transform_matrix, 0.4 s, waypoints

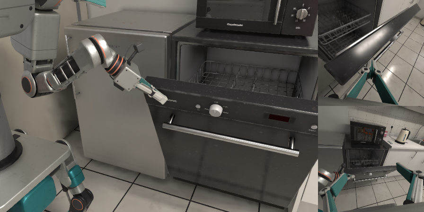R 544 51 1064, 31 89 -34, 91 -19 36, 144. L 502 313 713, 61 44 -66, 54 -84 -5, 0. Camera 795 -429 1096, -34 82 -46, 93 38 0
right matrix: -0.254 0.915 0.314 0.544 0.425 -0.187 0.886 0.051 0.869 0.359 -0.341 1.064; gripper: 0.144
left matrix: 0.575 0.542 0.613 0.502 0.325 -0.839 0.437 0.313 0.751 -0.052 -0.659 0.713; gripper: 0.000

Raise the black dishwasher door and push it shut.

right matrix: -0.254 0.915 0.313 0.544 0.426 -0.185 0.886 0.053 0.868 0.358 -0.343 1.064
left matrix: 0.523 0.659 0.540 0.497 0.353 -0.745 0.566 0.430 0.775 -0.106 -0.623 0.753
